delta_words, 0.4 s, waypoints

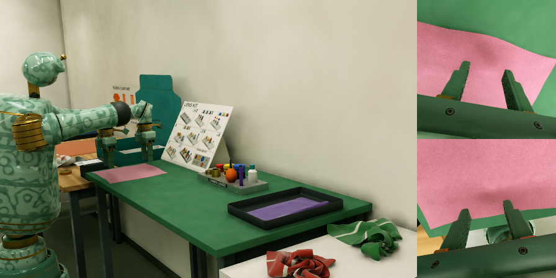R -443 434 1981, 0 100 0, 53 0 -85, 49. L -290 434 2066, 1 100 0, 53 -1 -85, 48. Base. Camera 1336, -1 17 98, 100 5 0

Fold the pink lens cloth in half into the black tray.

R down 38 tipaway 0 L down 39 away 1 tipleft 1 B500500500
